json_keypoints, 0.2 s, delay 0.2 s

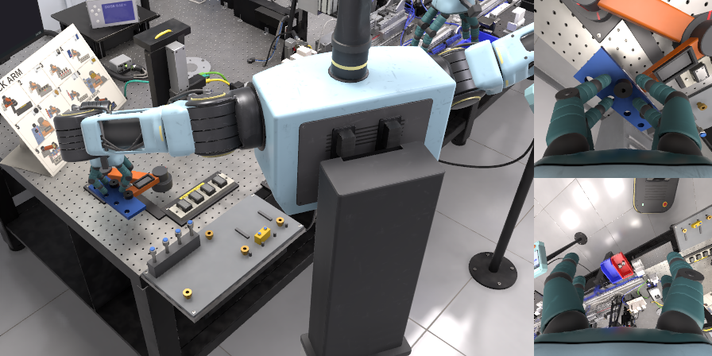R 290 -347 496, 0 0 -100, 0 100 0, 112, tips 19 -66 131, 19 66 131, -19 66 131, -19 -66 131. L 482 432 114, -1 0 -100, -19 -98 0, 31, tips 19 24 131, 19 -23 131, -19 -23 131, -19 22 131. Base. Camera -758 396 1180, 71 -22 -67, -30 -95 0
{"right": {"points": [290.3, -347.1, 616.4, 290.0, -412.9, 496.4, 290.0, -281.2, 496.5], "thumb": [18.6, -65.8, 131.2], "index": [18.6, 65.7, 131.2], "middle": [-18.6, 65.7, 131.2], "ring": [-18.6, -65.7, 131.2]}, "left": {"points": [482.5, 432.2, 234.2, 476.9, 407.2, 114.2, 486.8, 456.9, 114.1], "thumb": [19.1, 23.6, 131.2], "index": [18.6, -23.3, 131.3], "middle": [-18.6, -22.7, 131.0], "ring": [-18.6, 22.2, 130.6]}, "base": [0.0, 0.0, 0.000]}

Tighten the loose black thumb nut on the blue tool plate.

{"right": {"points": [290.2, -347.1, 616.5, 289.9, -412.7, 496.4, 289.9, -281.0, 496.6]}, "left": {"points": [484.4, 425.4, 234.9, 503.7, 409.4, 114.9, 464.5, 441.2, 115.0], "thumb": [19.1, 24.0, 131.2], "index": [18.6, -23.9, 131.2], "middle": [-18.6, -23.1, 131.6]}, "base": [0.1, 0.0, 0.000]}
